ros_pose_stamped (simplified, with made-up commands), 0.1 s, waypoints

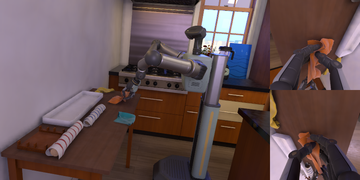R 568 -63 69, 46 14 -88, -89 7 -46, 0, tips 0 -7 145, 23 -5 144, 0 8 150, -23 -1 146. L 571 99 69, 48 -15 -87, 88 7 47, 0, tips 0 8 145, 23 5 144, 0 -9 149, -23 -23 145. Base. Camera 324 1575 545, 11 -96 -27, -99 -14 8
right_pose: {position: {x: 0.5675, y: -0.0626, z: 0.0686}, orientation: {x: -0.672, y: 0.697, z: -0.115, w: 0.221}}
right_gripper: {position: 0.0000}
right_thumb: {thumb_x: 0.0000, thumb_y: -0.0065, thumb_z: 0.1447}
right_index: {index_x: 0.0230, index_y: -0.0046, index_z: 0.1441}
right_middle: {middle_x: 0.0000, middle_y: 0.0085, middle_z: 0.1497}
right_ring: {ring_x: -0.0230, ring_y: -0.0010, ring_z: 0.1464}
left_pose: {position: {x: 0.5706, y: 0.0988, z: 0.0686}, orientation: {x: 0.671, y: 0.696, z: 0.117, w: 0.230}}
left_gripper: {position: 0.0000}
left_thumb: {thumb_x: 0.0000, thumb_y: 0.0081, thumb_z: 0.1450}
left_index: {index_x: 0.0230, index_y: 0.0050, index_z: 0.1442}
left_middle: {middle_x: 0.0000, middle_y: -0.0088, middle_z: 0.1492}
left_ring: {ring_x: -0.0230, ring_y: -0.0230, ring_z: 0.1452}
base: {forward: 0.0000, left: 0.0000, turn_left: 0.000}

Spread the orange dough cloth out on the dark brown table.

right_pose: {position: {x: 0.5434, y: -0.0638, z: 0.0478}, orientation: {x: -0.672, y: 0.700, z: -0.101, w: 0.218}}
right_gripper: {position: 0.0003}
right_thumb: {thumb_x: 0.0000, thumb_y: 0.0041, thumb_z: 0.1392}
right_index: {index_x: 0.0230, index_y: -0.0043, index_z: 0.1444}
right_middle: {middle_x: 0.0000, middle_y: -0.0052, middle_z: 0.1440}
right_ring: {ring_x: -0.0230, ring_y: -0.0054, ring_z: 0.1436}
left_pose: {position: {x: 0.5499, y: 0.0997, z: 0.0505}, orientation: {x: 0.674, y: 0.696, z: 0.104, w: 0.225}}
left_thumb: {thumb_x: 0.0000, thumb_y: -0.0022, thumb_z: 0.1394}
left_index: {index_x: 0.0230, index_y: 0.0054, index_z: 0.1441}
left_middle: {middle_x: 0.0000, middle_y: 0.0032, middle_z: 0.1439}
left_ring: {ring_x: -0.0230, ring_y: -0.0228, ring_z: 0.1452}
base: {forward: -0.0001, left: -0.0001, turn_left: 0.000}
